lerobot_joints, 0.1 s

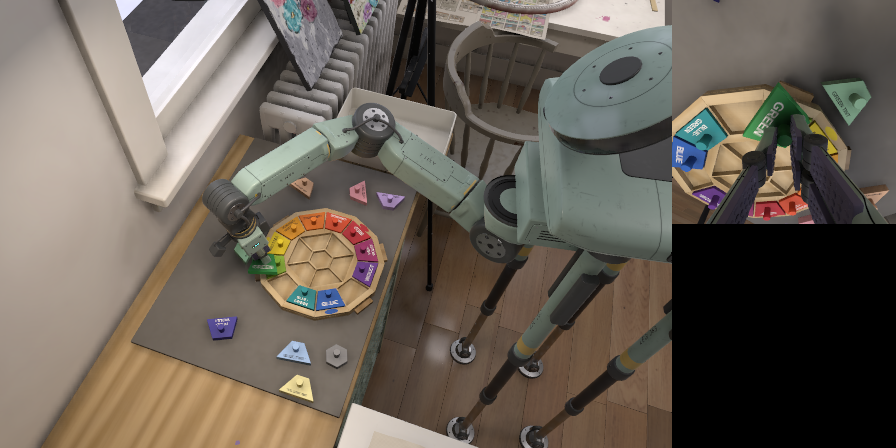R joints 30 107 -90 81 -71 105 10, 750 86 99, -16 -15 -97, 68 -74 0, 13. Torso joints 590. Base. Camera 492 725 1172, 8 -57 -82, -99 -16 2
{"j1.pos": 29.6, "j2.pos": 107.2, "j3.pos": -90.4, "j4.pos": 81.4, "j5.pos": -70.8, "j6.pos": 104.9, "j7.pos": 9.8, "grip.pos": 10, "t1.pos": 590.0, "forward.pos": 0.0, "left.pos": 0.0, "turn_left.pos": 0.0}

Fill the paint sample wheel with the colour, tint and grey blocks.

{"j1.pos": 33.2, "j2.pos": 107.8, "j3.pos": -89.4, "j4.pos": 86.7, "j5.pos": -64.4, "j6.pos": 100.9, "j7.pos": 35.5, "grip.pos": 0, "t1.pos": 590.0, "forward.pos": -0.2, "left.pos": 0.0, "turn_left.pos": 0.0}
